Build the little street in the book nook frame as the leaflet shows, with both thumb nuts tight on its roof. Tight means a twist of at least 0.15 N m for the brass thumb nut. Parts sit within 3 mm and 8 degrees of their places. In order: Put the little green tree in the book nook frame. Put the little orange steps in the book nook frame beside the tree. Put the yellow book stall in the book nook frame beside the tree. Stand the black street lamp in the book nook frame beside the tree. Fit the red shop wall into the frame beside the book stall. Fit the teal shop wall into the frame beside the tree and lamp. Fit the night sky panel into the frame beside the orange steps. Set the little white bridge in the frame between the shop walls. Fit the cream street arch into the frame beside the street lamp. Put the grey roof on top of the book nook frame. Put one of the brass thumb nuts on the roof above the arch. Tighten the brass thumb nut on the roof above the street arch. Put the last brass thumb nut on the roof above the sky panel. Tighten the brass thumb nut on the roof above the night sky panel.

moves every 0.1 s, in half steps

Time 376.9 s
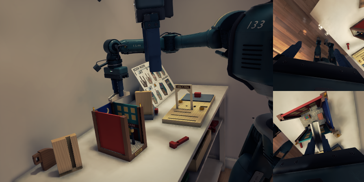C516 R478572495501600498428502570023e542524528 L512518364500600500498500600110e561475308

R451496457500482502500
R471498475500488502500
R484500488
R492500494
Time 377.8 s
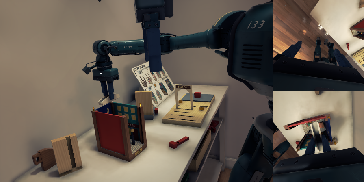C516 R468571486500600498420501559023e535524519 L513518364500600500498500600110e561475308

hold
R500500500500500500500
hold
R500506502
R500520502
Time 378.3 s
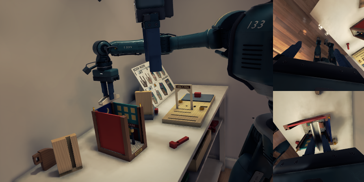C516 R468572486500600498419501559023e535524519 L513518364500600500498500600110e561475308

R502528502502500500500
R502526502
R500518500
R500510500
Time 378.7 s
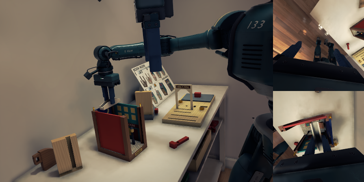C516 R468577486500600499419501559023e535526520 L513518364500600500498500600110e561475308

R500506500
hold
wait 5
R500502500
R500508500
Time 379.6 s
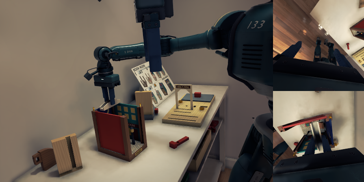C516 R468578486500600499419501559023e535526520 L513518364500600500498500600110e561475308

R500514500
R500516498
R500514498
R500510500
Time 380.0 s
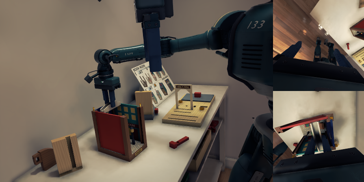C516 R468581486500600499419501559023e535527519 L513518364500600500498500600110e561475308

hold
hold
hold
hold
R500532500
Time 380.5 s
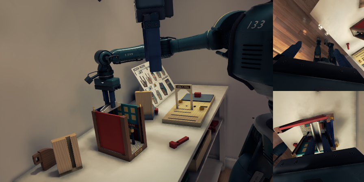C516 R468582486500600499419501559023e535528519 L513518364500600500498500600110e561475308

R500562500
R500570500
R498558500
R500542500
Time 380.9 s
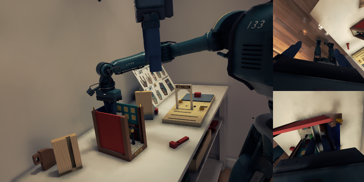C516 R468595486501600499419501559023e535533518 L513518364500600500498500600110e561475308

R500528500
R500512500
hold
R500502500
hold
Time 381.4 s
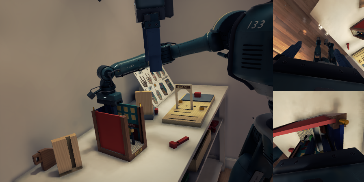C516 R468598486500600499419501559023e535534518 L513518364500600500498500600110e561475308

R500502500500502500515
hold
hold
hold
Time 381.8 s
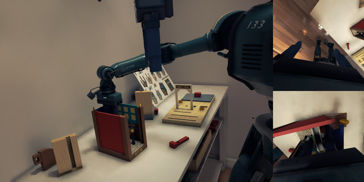C516 R468598486500600499420501560038e535535518 L513518364500600500498500600110e561475308

R500496500
R500484500
R500468500
R500444500
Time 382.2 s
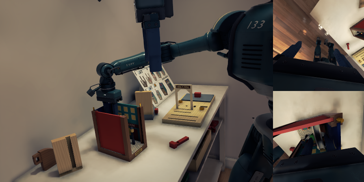C516 R468595486500600499420501560038e535533518 L513518364500600500498500600110e561475308

R500422502
R510402510500504500500
R527398523500512500500
R555430547500524500500
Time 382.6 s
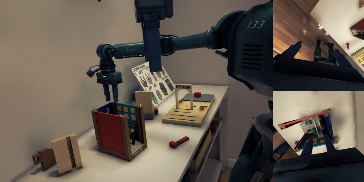C516 R472573489499600499423500564038e537526523 L512518364500600500498500600110e561475308

R580470570500534498500e570480578
R594500582498540498500e590490584
R596510582498540498500
R596516582500540498500
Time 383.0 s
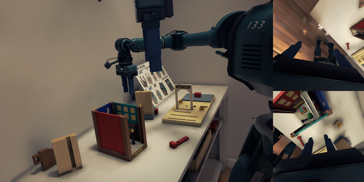C516 R491573506500600499444501583038e555523539 L513518364500600500498500600110e561476308

R596516582500542500500
R596514582500542500500
R596514582500540498500
R594514582500540498500
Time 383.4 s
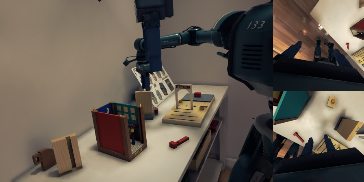C516 R512576524499600500472500596038e579521550 L513518364500600500498500600110e561476308

R594514582500542500500
R594512580500542500500
R596512582500540498500
R594514582500540498500
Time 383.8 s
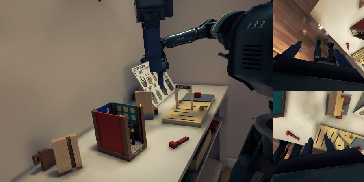C516 R532578541499600500502500600038e603514552 L513518364500600500498500600110e561476308

R594514582500540500500e596476484
R594512582500540500500
R594512580500540500500
R586512574500536498500
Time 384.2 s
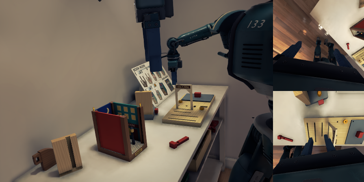C516 R552581558499600500531500595038e623509547 L513518364500600500498500600110e561475308

R573510564502532500500
R553508547502524500500
R535506531500516500500
R520502518500508500500e512504494
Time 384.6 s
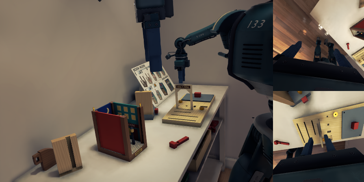C516 R563583567499600500546500589038e631506543 L513518364500600500498500600110e561475308

R510502510
hold
R500500500
hold
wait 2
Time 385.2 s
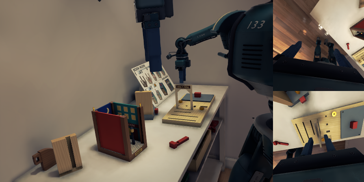C516 R563583567499600501546500589038e632507543 L513518364500600500498500600110e561475308

R502514500502502498490
R502532498504502496500
R500546498
R500550498
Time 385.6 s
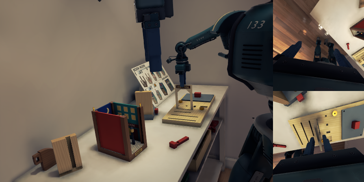C516 R564590567501600502547497588028e630507544 L513518364500600500498500600110e561475308

R500540500
R500528500
R500516500
R500508500
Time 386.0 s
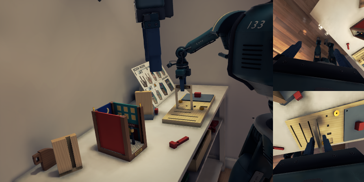C516 R564595567501600502547498588028e627507545 L513518364500600500498500600110e561475308

R500504500
hold
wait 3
R500500500500500500472
hold
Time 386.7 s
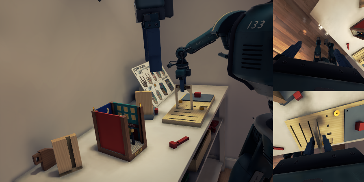C516 R564596567501600502547498588026e627507545 L513518364500600500498500600110e561475308

hold
hold
hold
hold
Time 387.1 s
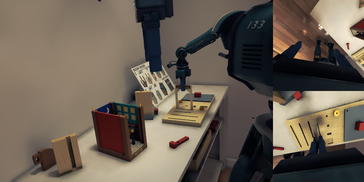C516 R564596567501600502547498588005e627507545 L513518364500600500498500600110e561475308

R500490500
R500472500e514502494
R500456500
R500448500
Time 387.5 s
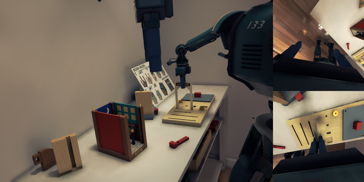C516 R564592567500600503547498588005e630507544 L513518364500600500498500600110e561476308

R490438488500496500500
R477426467500486500500
R459424443500476500500e496500502
R444436421498468500500e474512513
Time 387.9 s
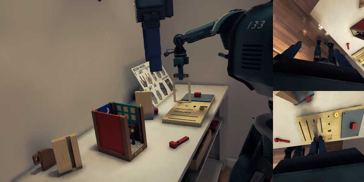C516 R560578563500600503541497591005e631506543 L513518364500600500498500600110e561476308

R432446408498462500500
R432448406498460500500
R434448404498462498500
R432448404498462500500
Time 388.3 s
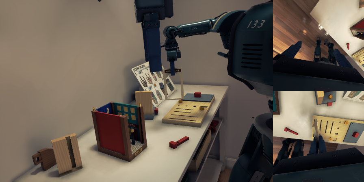C516 R545564541500600502511498599005e619508548 L513518364500600500498500600110e561475308

R432450404498462500500
R432448406498462500500
R432448406498462500500
R432448406500460500500
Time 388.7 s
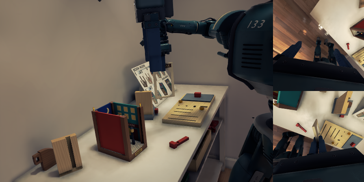C516 R530553521500600501483499599005e597514552 L513518364500600500498500600110e561475308

R432448406500460500500
R432448404498462500500
R432448404498462500500e369498457 Le500500502
R434448404500460500500e385468449 Le500500502
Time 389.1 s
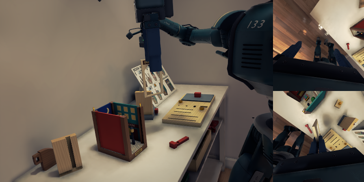C516 R516542501500600500456500590005e567518546 L513518364500600500498500600110e561475308

R434446404500460502500e399442442
R432448404498462502500e415430438
R432450406498462500500e428416430
R432450406498462500500e440412425
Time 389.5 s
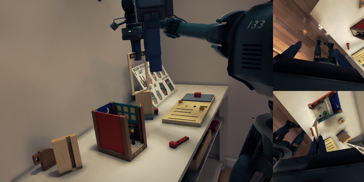C516 R501531481501600500432501573005e548504532 L513518364500600500498500600110e561475308

R444478421498468502500e457430435
R461528445498478502500e473476461
R479556472498486500500e484510486
R490554490
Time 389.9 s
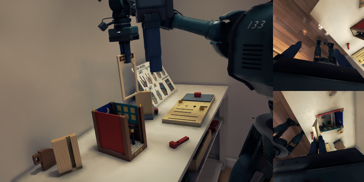C516 R492533468501600499420501560005e541496523 L513518364500600500498500600110e561475308

R498536498
R502522500
hold
R500504502
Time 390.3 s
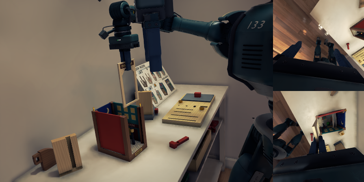C516 R492538468501600499419501559005e541499524 L513518364500600500498500600110e561475308

hold
hold
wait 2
R500512502500500502500
R502526502
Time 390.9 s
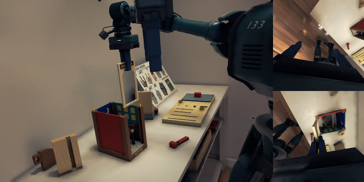C516 R492539468500600499419501559005e541499524 L513518364500600500498500600110e561475308

R502530502
R502524500
R500514500
R500508500
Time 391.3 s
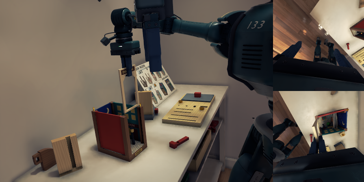C516 R492544468500600499419500559005e541501525 L513518364500600500498500600110e561475308

hold
hold
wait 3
R500502500
R500504500
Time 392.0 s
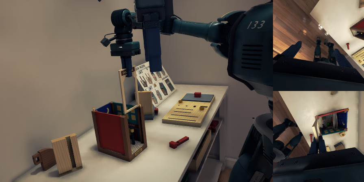C516 R492545468500600499419500559005e541502525 L513518364500600500498500600110e561475308

R500508500
R500512500
R500516500
R500516500
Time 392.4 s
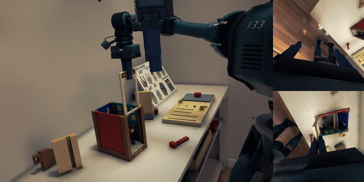C516 R492548468500600499419501559005e541503525 L513518364500600500498500600110e561475308

hold
hold
R500500500
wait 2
R500530500
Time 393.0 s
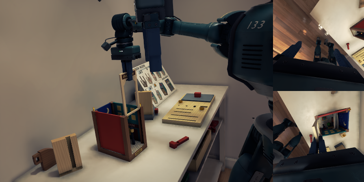C516 R492549468500600499419500559005e541503526 L513518364500600500498500600110e561475308

R500560500
R500580500
R500584500
R500586500e498528502
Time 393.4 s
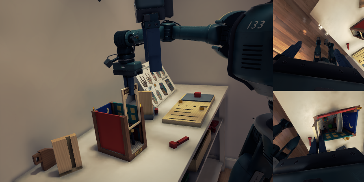C516 R492564468500600499419500559005e541510526 L513518364500600500498500600110e561475308

R500586500
R500584500
R500580500
R500566500
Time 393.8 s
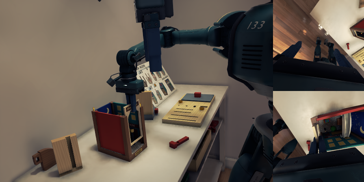C516 R492584468500600499419500559005e540516526 L513518364500600500498500600110e561475308

R500550500
R500536500
R500526500
hold
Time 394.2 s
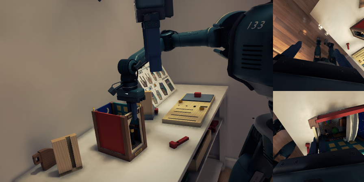C516 R492591468500600499420500559005e539520525 L513518364500600500498500600110e561475308

hold
R500500502
hold
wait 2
R500500500500500500523
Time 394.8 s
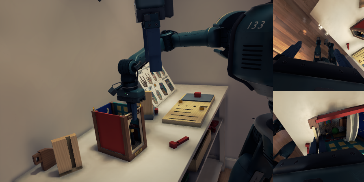C516 R492591468500600499420500559007e539520526 L513518364500600500498500600110e561475308

hold
hold
hold
hold
